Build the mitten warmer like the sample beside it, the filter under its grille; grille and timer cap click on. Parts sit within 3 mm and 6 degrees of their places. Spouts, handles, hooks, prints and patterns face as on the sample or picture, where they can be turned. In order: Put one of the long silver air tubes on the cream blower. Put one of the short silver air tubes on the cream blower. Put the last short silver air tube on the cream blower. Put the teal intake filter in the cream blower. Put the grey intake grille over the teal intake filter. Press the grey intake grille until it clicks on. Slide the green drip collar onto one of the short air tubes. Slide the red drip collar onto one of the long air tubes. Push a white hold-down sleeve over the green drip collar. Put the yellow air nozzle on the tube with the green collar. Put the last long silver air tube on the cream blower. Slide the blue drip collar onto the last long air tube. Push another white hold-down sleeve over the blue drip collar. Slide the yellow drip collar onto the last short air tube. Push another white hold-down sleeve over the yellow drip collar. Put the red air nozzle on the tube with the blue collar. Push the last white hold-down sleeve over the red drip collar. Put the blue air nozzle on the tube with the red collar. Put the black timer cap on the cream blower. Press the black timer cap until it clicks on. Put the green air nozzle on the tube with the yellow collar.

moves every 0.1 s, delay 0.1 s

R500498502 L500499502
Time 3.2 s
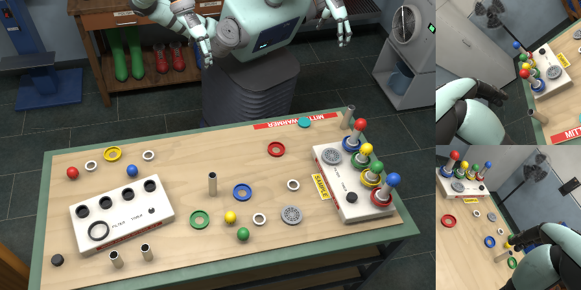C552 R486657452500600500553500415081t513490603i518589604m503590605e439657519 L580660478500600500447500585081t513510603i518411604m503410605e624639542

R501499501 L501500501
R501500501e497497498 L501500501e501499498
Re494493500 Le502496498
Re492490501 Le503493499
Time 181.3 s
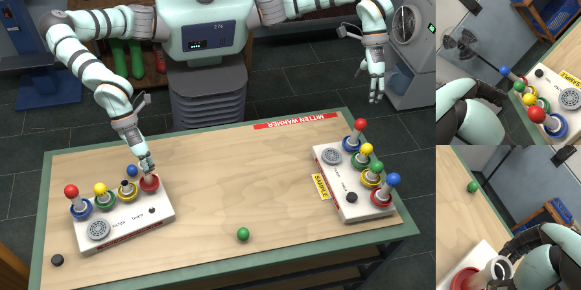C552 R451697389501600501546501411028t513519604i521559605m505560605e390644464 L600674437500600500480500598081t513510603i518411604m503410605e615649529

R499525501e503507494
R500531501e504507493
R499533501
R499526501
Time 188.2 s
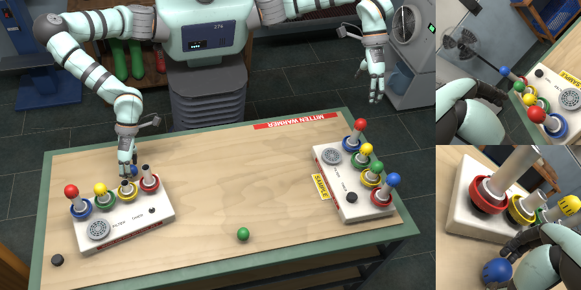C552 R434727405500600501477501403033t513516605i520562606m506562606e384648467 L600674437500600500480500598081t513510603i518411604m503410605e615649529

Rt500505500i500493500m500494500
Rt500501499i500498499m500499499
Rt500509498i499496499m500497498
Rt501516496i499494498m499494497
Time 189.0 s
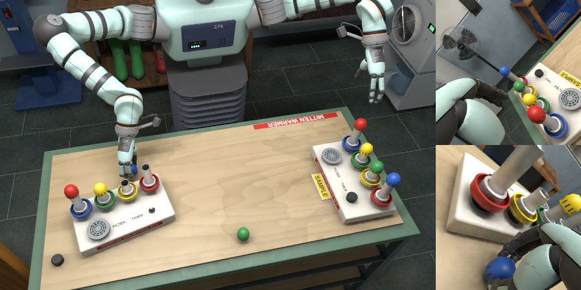C552 R434726405500600501477501403025t513520604i520557606m505558605e384648467 L600674437500600500480500598081t513510603i518411604m503410605e615649529

R504460497499496500500
R508455493499494500500
R512454488500493500500
R515456485500492500500e513486497
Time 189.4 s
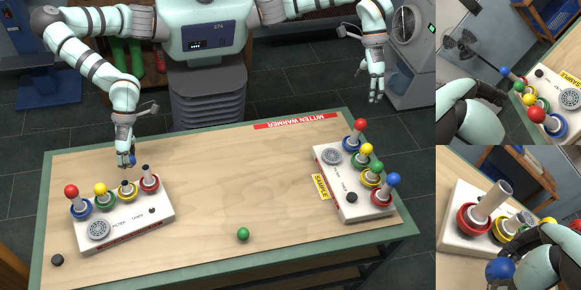C552 R436711403500600500483500401025t513520604i521557605m505558605e383644471 L600674437500600500480500598081t513510603i518411604m503410605e614649529

R518458483500491500500e517486494
R519460481500492500500
R519465481499493500500
R517479483499494500500
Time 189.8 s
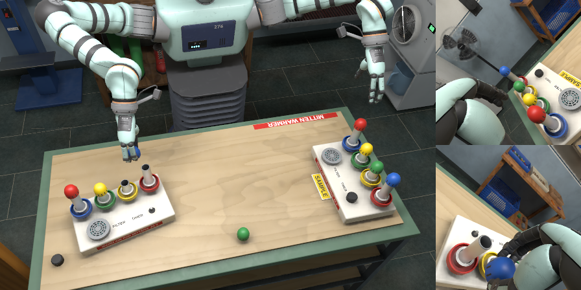C552 R444692395500600501496501400025t513520604i521557605m505558605e389638469 L600674437500600500480500598081t513510603i518411604m503410605e614649529

R514493486499496500500
R508504492499497500500
R503510497
R500507500
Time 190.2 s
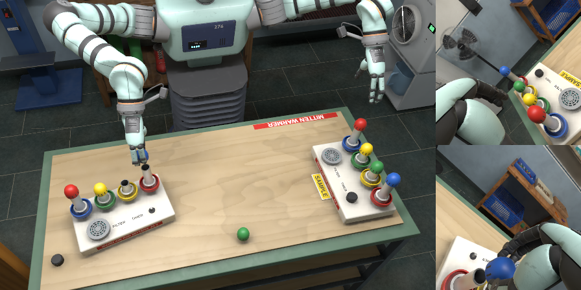C552 R450688389499600500503500400025t513520604i521557605m505558605e395638464 L600674437500600500480500598081t513510603i518411604m503410605e615649529

R499501501
hold
hold
R499503501500498500500t502520494i498490497m500490497
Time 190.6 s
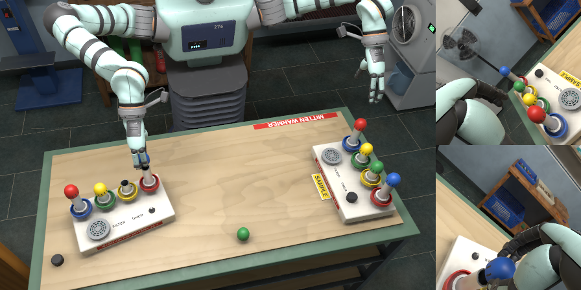C552 R450690389499600499503499400025t513520604i521557605m505558605e395639464 L600674437500600500480500598081t513510603i518411604m503410605e615649529

R499506501500497500500t502521494i498489497
R500508501
R500508501t502522493m500489496
R500507501
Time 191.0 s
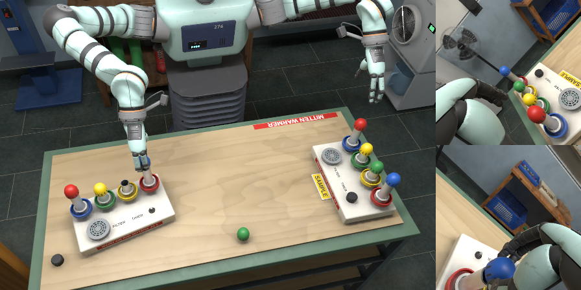C552 R450694388499600500506500400025t513520604i521557605m506558605e395640463 L600674437500600500480500598081t513510603i518411604m503410605e615649529

R499508501
R499509501
R499509501
R499507501
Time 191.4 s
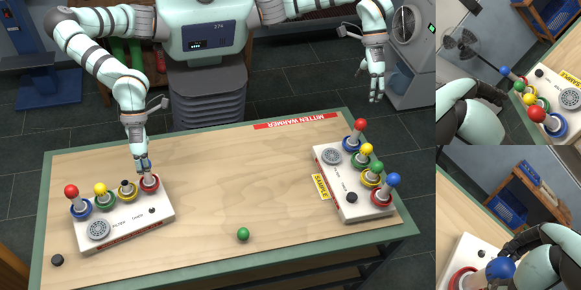C552 R451697388499600499506499400025t513520604i521557605m506558605e395641463 L600674437500600500480500598081t513510603i518411604m503410605e614649529

hold
R499505500501499500500
hold
hold
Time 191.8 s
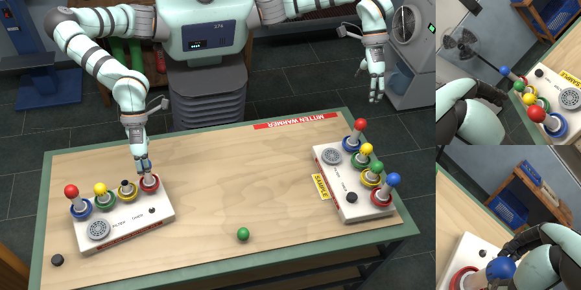C552 R451697388500600500507500400025t513520604i521557605m506558605e395641462 L600674437500600500480500598081t513510603i518411604m503410605e614649529

Rt502516496i498491498m499492498
Rt500506499i499497499m500497499
Rt500499500i500501500m500501500
R498504501t500499500
Rt500499500i500502500m500502500
Rt500499500i500503500m500502500
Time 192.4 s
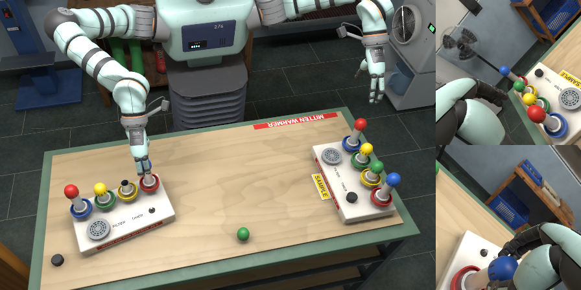C552 R451698388499600500507500400029t513517604i521558605m506559605e395642462 L600674437500600500480500598081t513510603i518411604m503410605e614649529

Rt500498500i500504500m500503500
Ri500502500
R500498501t500498500i500503500m500503500
R500492501t500496500i500505500m500505500
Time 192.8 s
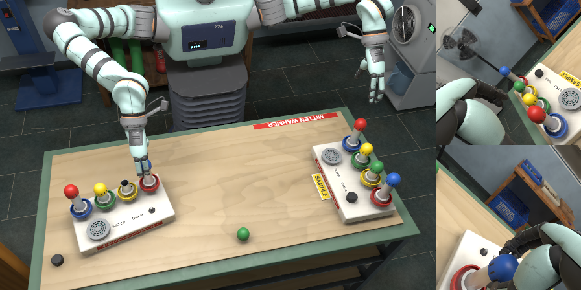C552 R450698388500600500507500400034t513515604i521561605m506562605e394642462 L600674437500600500480500598081t513510603i518411604m503410605e615649529

R499484501t500497500
R499473501
R500463501i499501500e506488504
R500460501e507486505
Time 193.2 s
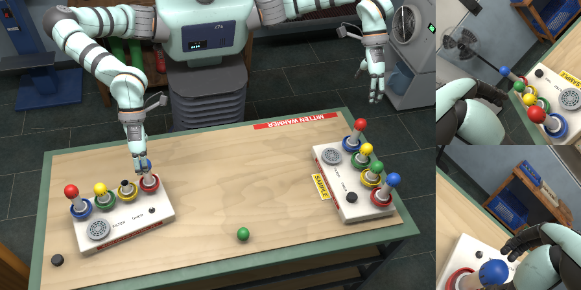C552 R450692388500600500507500400041t512512604i521566605m506566605e394640464 L600674437500600500480500598081t513510603i518411604m503410605e615649529

R500461502
R499470501
R499481501
R499490501
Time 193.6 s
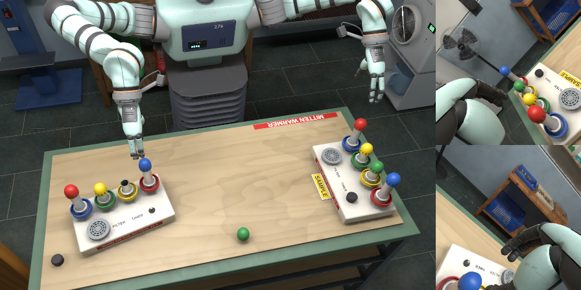C552 R450676388500600500507500400042t512512604i520566605m506567605e396635466 L600674437500600500480500598081t513510603i518411604m503410605e614649529

hold
hold
hold
B502496504
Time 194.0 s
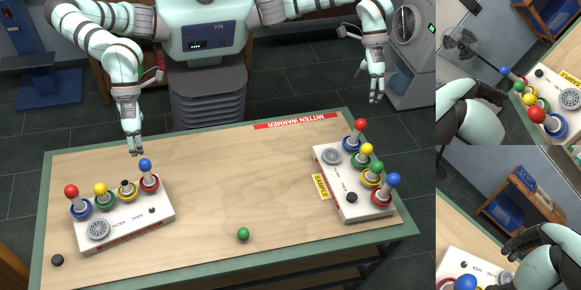C552 R450674388500600500507500400042t512512604i520566605m506567605e397634466 L600674437500600500480500598081t513510603i518411604m503410605e614649529

B509486516
B518474532
B525464544
B528460549
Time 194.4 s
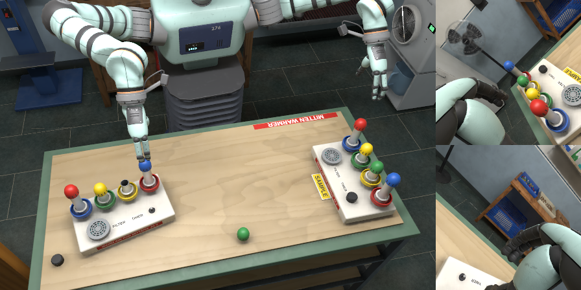C552 R456673381499600500514500401042t512512604i520566605m506567605e396634456 L602674439500600500473500596081t513510603i518411604m503410605e610649530

B526462546
B521469537
B512482522
hold
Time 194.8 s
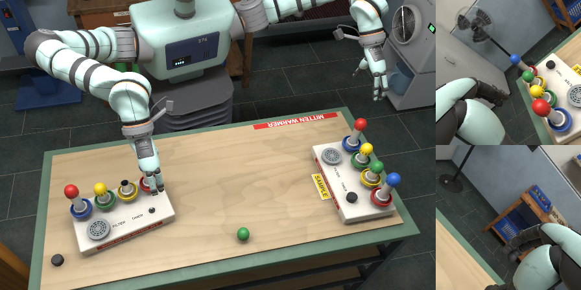C552 R464675362500600501526501403042t512512604i520566605m506567605e397634431 L601674439500600501461500592081t513510603i518411604m503410605e599649534

hold
hold
hold
hold
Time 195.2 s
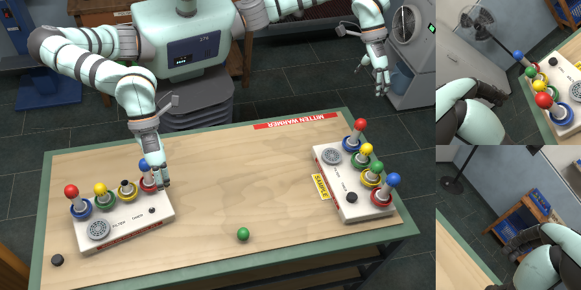C552 R466673364499600499527500404042t512512604i520566605m506567605e397634429 L603674442500600500460500592081t513510603i518411604m503410605e598649535

hold
hold
hold
hold
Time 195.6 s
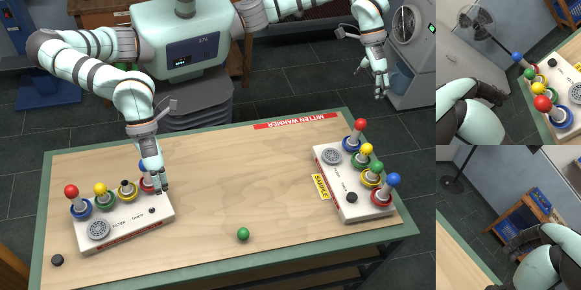C552 R465674363500600500527500404042t512512604i520566605m506567605e398634429 L602674440500600500460500592081t513510603i518411604m503410605e598649534

hold
R495496499t500502500i500499500m499499500
R488494496t501509499i500496499m499496499
R476501493500499500500t500504500i500498500m500498500
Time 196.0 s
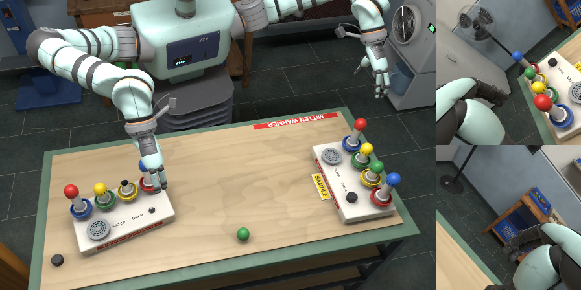C552 R464673363500600500526500404041t513513604i520566605m505566605e397634429 L603674441500600500460500592081t513510603i518411604m503410605e598649534

R465510490500497500500t501511498i500495499m500495499
R458516487500496500500t500497500i500501500m500500501
R455520485500496500500
R455521485500496500500i500502501
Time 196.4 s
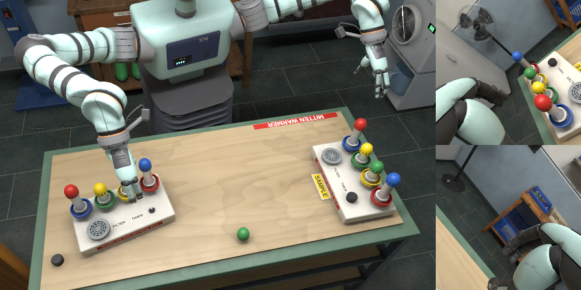C552 R449679357500600500531500405031t513519604i520563605m505563605e388639430 L602674441500600500460500592081t513510603i518411604m503410605e598649534

R457521485500495500500m500501500
R457522486500495500500
R457523486499495500500e487512504
R457523486499495500500
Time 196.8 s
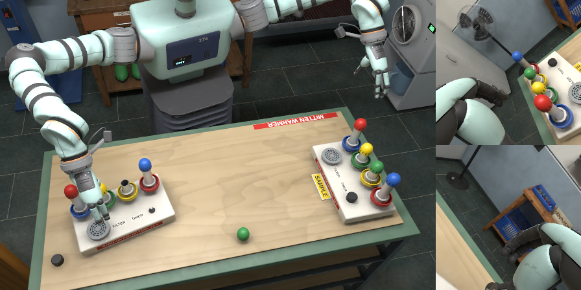C552 R429689350500600500538500408037t513515604i520564606m505564605e378647432 L602674441500600500460500592081t513510603i518411604m503410605e598649534

R458523486500495500500
R459525487500495500500
R459527487500495500500
R461528487500495500500
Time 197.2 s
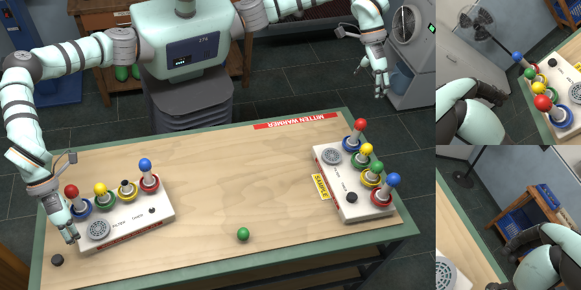C552 R410701343500600500545500411037t513515604i520564606m505564605e374653433 L602674441500600500460500592081t513510603i518411604m503410605e598649534

R465531488499495500500
R473535492499496500500
R481537495499497501500
R491529498500497501500
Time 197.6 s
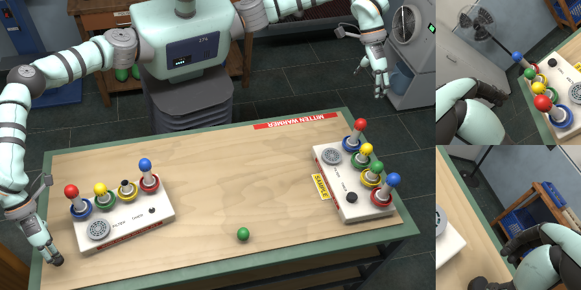C552 R396717338501600500551500414037t513515604i520564606m505564605e374661430 L602674440500600500460500592081t513510603i518411604m503410605e598649534

R497519500
R500509501
R500501502499500500500
hold
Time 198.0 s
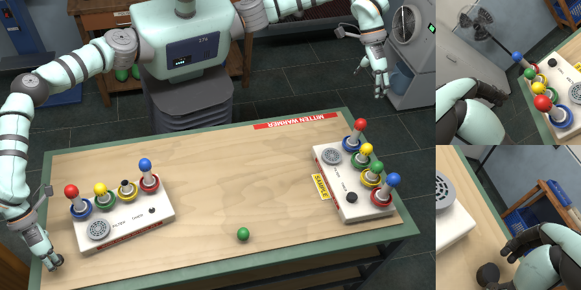C552 R395725337500600500553500415037t513515604i520564606m505564605e375666428 L602674440500600500460500592081t513510603i518411604m503410605e598649534

hold
hold
R501498501
R502497501
hold
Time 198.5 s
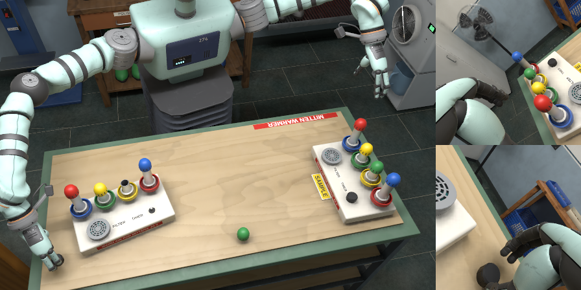C552 R395724337500600500553500415037t513515604i520564606m505564605e375666428 L602674440500600500460500592081t513510603i518411604m503410605e598649534

hold
hold
R500504502
R499509503t500503501i500497500m500497500
R499511502t500505501i500494500m500495500
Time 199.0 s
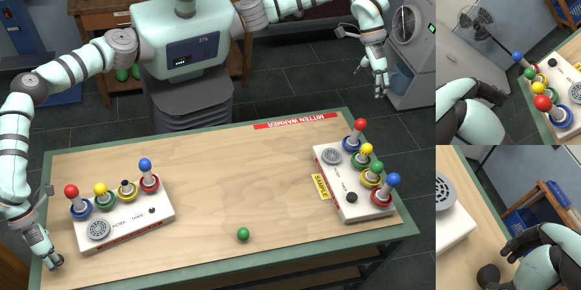C552 R395725338500600500553500415037t513515604i520564606m505564605e375667428 L602674441500600500460500592081t513510603i518411604m503410605e598649534

R500510501t500505500m500495500
R500505501t500505500i500494500m500495500
R500500502t500505500i500494500m500495500
Ri500494500m500495500
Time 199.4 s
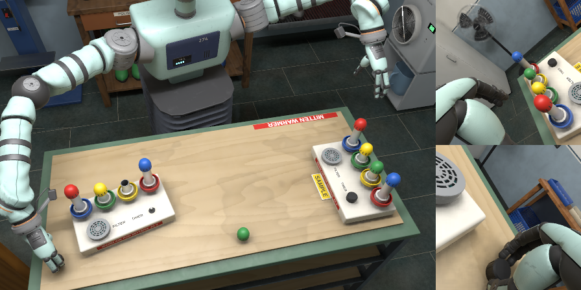C552 R395730338500600500553500415026t513520605i520558606m505559605e375669427 L602674440500600500460500592081t513510603i518411604m503410605e598649534

Rt500499500i500499500m500497500
Rt500507498i500497499m500498499
Rt501514496i499494498m500496498
Rt501519495i499492498m500493497
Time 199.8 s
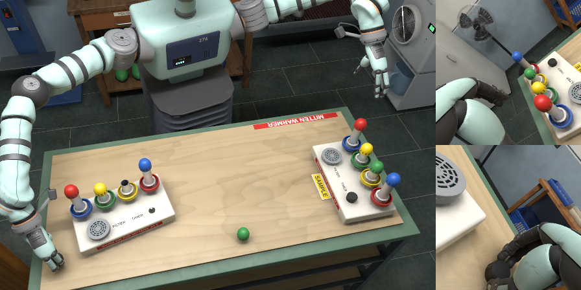C552 R395730338500600500553500415023t513520605i520555606m505556606e375669427 L602674441500600500460500592081t513510603i518411604m503410605e598649534

Ri499491497
Ri499490497m500492497
Rt502516495
hold
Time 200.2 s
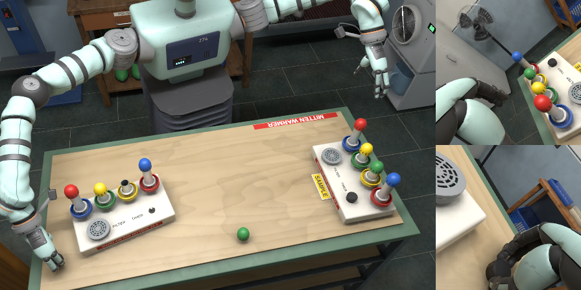C552 R395730338500600500553500415021t512522604i521555605m505556605e375669427 L602674440500600500460500592081t513510603i518411604m503410605e598649534

hold
R500490502
R500481502500499500500
R502469503500497500500
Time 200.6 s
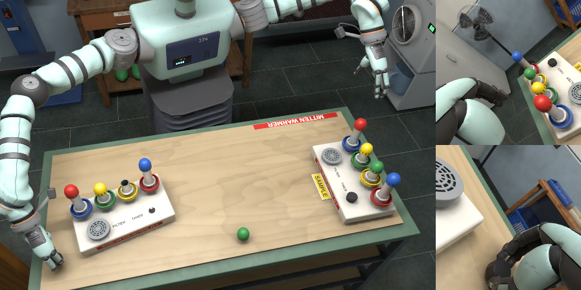C552 R395727338500600500553500415021t513522604i521555605m506556605e374668428 L602674440500600500460500592081t513510603i518411604m503410605e598649534

R506460505500495500500
R516460509500494500500
R525467515500493500500
R535478520500492500500
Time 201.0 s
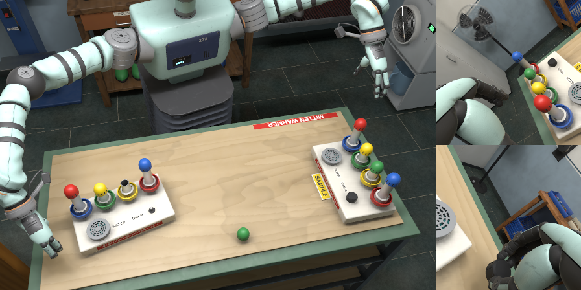C552 R400712341500600500560500420021t513522604i521555605m506556605e373663430 L602674441500600500460500592081t513510603i518411604m503410605e598649534

R541487523500492500500e498489506
R545494525500491500500
R545498526501491500500
R545502526501491500500
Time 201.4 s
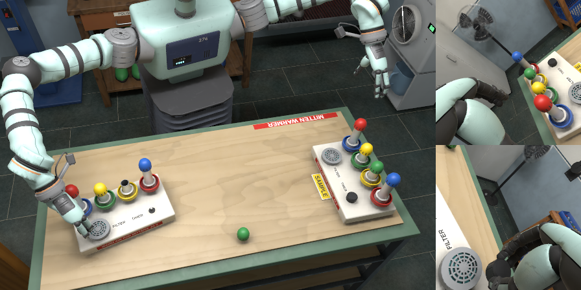C552 R418708351499600499570500428021t513522604i521555605m506556605e371658433 L602674441500600500460500592081t513510603i518411604m503410605e598649534

R545503525500491499500t503517495
R545504525500491499500
R544505525501492499500e511496492
R541506524501493500500
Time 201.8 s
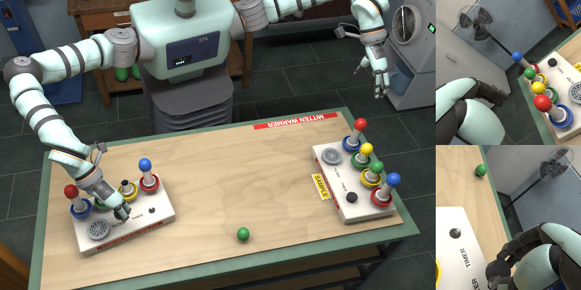C552 R438710362500600499579500438021t514522604i521555605m506556605e373657432 L602674440500600500460500592081t513510603i518411604m503410605e598649534

R537506522500493500500
R527508516500495499500
R515508510
R506504505500499500500
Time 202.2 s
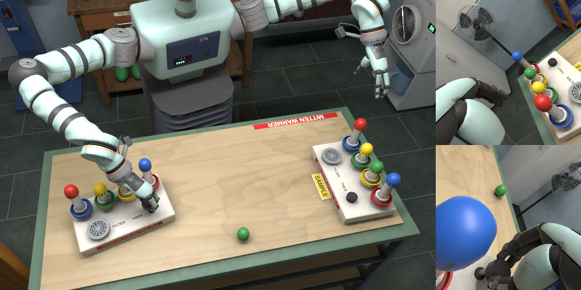C552 R453714369500600500584500445021t514522604i521555605m506556605e377656429 L602674441500600500460500592081t513510603i518411604m503410605e598649534

hold
hold
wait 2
R499499500
R498499500
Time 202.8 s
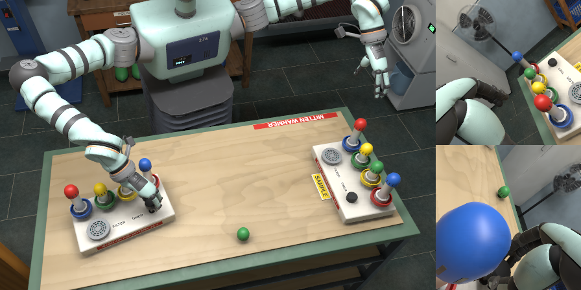C552 R453714370499600500584500446021t514522604i521555605m506556605e378657428 L602674441500600500460500592081t513510603i518411604m503410605e598649534

hold
hold
hold
R500503501
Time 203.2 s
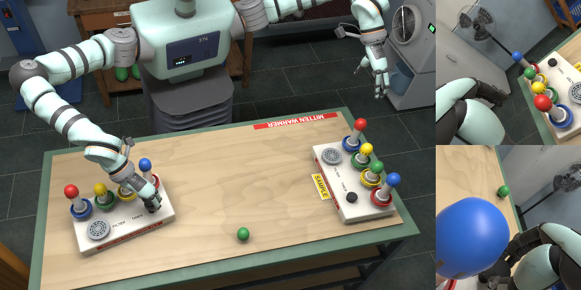C552 R453715370500600500584500446021t514522604i521555605m506556605e378657428 L602674441500600500460500592081t513510603i518411604m503410605e598649534

R501507501500500499500
R501507501
R500507501
R499507502
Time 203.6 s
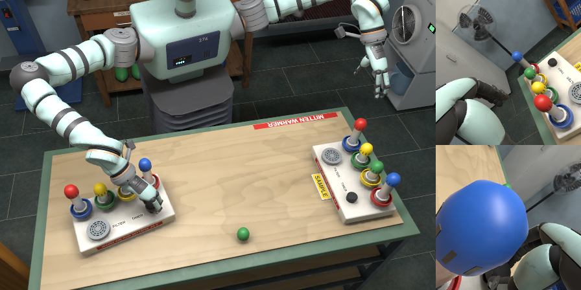C552 R453718370500600500584500446021t514522604i521555605m506556605e378658428 L602674441500600500460500592081t513510603i518411604m503410605e598649534

R499506502
R500503501
hold
hold
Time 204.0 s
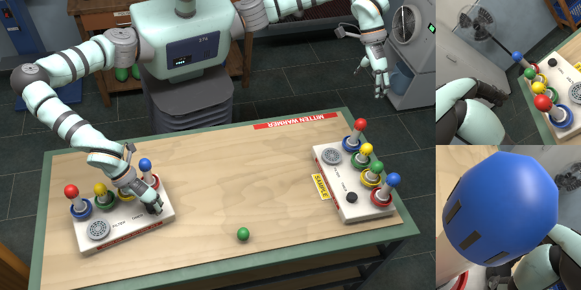C552 R453720370500600500584500446021t514522604i521555605m506556605e378659427 L602674441500600500460500592081t513510603i518411604m503410605e598649534

Rt502513497i498493498m500494498
Rt501504499i499497499m500498499
Rt500499500i500501500m500501500
Rt500499500
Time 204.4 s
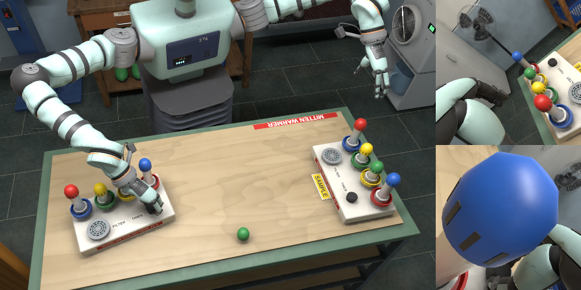C552 R453720370500600500584500446023t514521604i520555605m506556605e378659427 L602674441500600500460500592081t513510603i518411604m503410605e598649534

Rt500499500i500502500m500502500
Rt500498500i500502500m500503500
Rt500497500i500503500m500503500
hold
R499497501t500499500i500503500
R499491501t499501500
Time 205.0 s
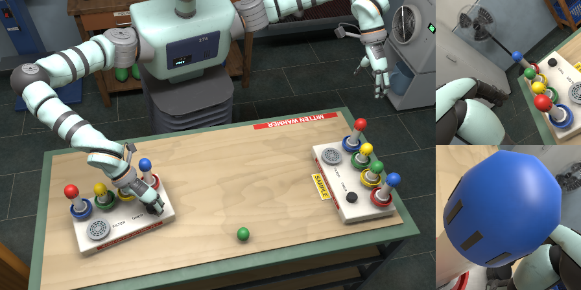C552 R453721370500600500584500446030t514517605i521559606m506560605e378659427 L602674441500600500460500592081t513510603i518411604m503410605e598649534

R499486501i499501500
R498489502
R499495502
hold
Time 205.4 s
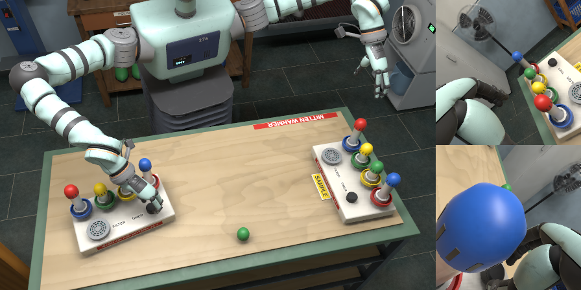C552 R453717370500600500584500446030t513518605i520561606m506560605e378658428 L602674441500600500460500592081t513510603i518411604m503410605e598649534

Rt500503500i500496500m500497500
Rt500505500i500494500m500495500
Rt500505500i500494500m500495500
Rt500505500i500494500m500495500
Rt500504500m500496500
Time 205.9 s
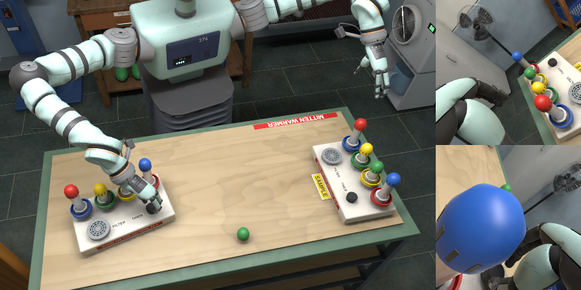C552 R453717370500600500584500446021t513522605i520556606m506556605e378658428 L602674441500600500460500592081t513510603i518411604m503410605e598649534

Rt501510497i499494498m500495498
Rt500501500i500499500m500498500
R500503501t499500500
R500508501t499497501m500501501
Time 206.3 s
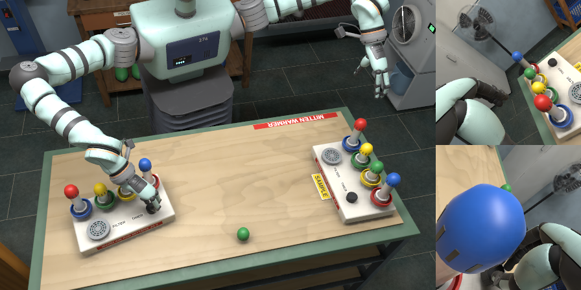C552 R453717370500600500584500446008t513530603i519550605m506551604e378658428 L602674441500600500460500592081t513510603i518411604m503410605e598649534

R499509501
R498512501
R498512501
Ri500501500m500502503
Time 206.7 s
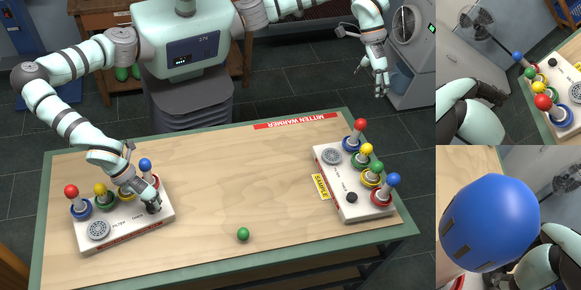C552 R453718370501600499584498445011t512527604i520551606m505550603e378658427 L603674441500600500460500592081t513510603i518411604m503410605e598649534

hold
R498511501m500503504
R498509501t501501500i500499499m500504503
R497500501t501510497i500495498m500500501
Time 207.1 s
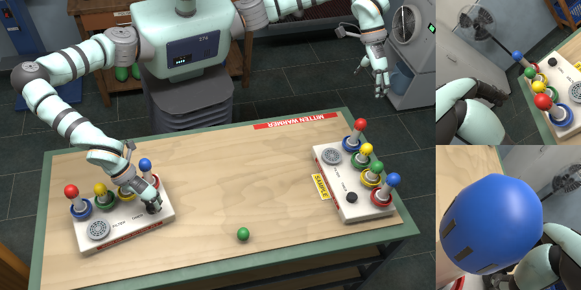C552 R454718370501600499584498445012t512526604i520551605m505550603e378659427 L603674441500600500460500592081t513510603i518411604m503410605e598649534

R498489501t502514496i499493498m500498500
R499483500t501505498i500499499m500502500
R502481501t500488502i500511501m500510501e505492499
R513486499500502500500t499477503i501519502m500516502
